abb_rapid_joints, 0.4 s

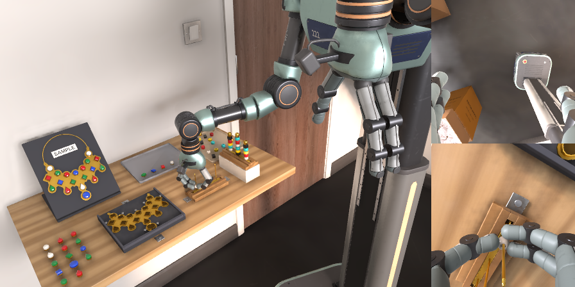R joints 9 -4 78 -4 -87 40, 464 -205 31, 0 0 -100, 78 -63 0, 4, tips 0 -13 129, 12 6 129, -12 11 131. L joints 16 99 129 -73 97 -52, 349 384 495, 0 0 -100, 0 -100 0, 126, tips 0 75 145, 12 -74 147, -12 -74 147. Torso joints 896. Base. Camera 630 745 739, -22 -84 -49, -95 29 -8
T_ROB_R: MoveAbsJ [8.8,-4.3,77.8,-4.2,-86.5,39.8], vmax, fine, tool0;
T_ROB_R: g_MoveTo 4.2;
T_ROB_R: Set_thumb [0.0,-12.6,129.2];
T_ROB_R: Set_index [11.5,6.3,129.0];
T_ROB_R: Set_middle [-11.5,11.1,130.9];
T_ROB_L: MoveAbsJ [16.2,99.2,128.5,-72.7,97.1,-51.7], vmax, fine, tool0;
T_ROB_L: g_MoveTo 126.1;
T_ROB_L: Set_thumb [0.0,75.1,145.4];
T_ROB_L: Set_index [11.5,-74.1,146.5];
T_ROB_L: Set_middle [-11.5,-74.1,146.5];
Set_torso [896.2];
Set_base [0.0,0.0,0.0];

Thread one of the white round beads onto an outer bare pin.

T_ROB_R: MoveAbsJ [8.9,-4.2,76.0,-4.0,-84.8,39.9], vmax, fine, tool0;
T_ROB_R: g_MoveTo 0.0;
T_ROB_R: Set_thumb [0.0,-10.3,128.0];
T_ROB_R: Set_index [11.5,6.0,128.8];
T_ROB_R: Set_middle [-11.5,7.2,128.9];
Set_base [0.1,0.0,0.0];
